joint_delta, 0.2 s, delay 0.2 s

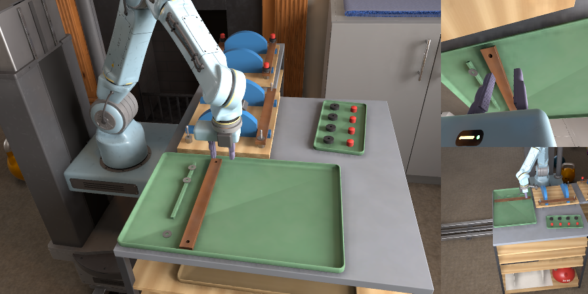R joints 2 22 -33 109 1 68 26, 452 -188 61, -1 11 -99, 100 1 -1, 35. Torso joints 239. Base. Camera 638 -971 654, -21 79 -58, 98 21 -6

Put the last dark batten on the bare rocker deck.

R563511499512517498428500
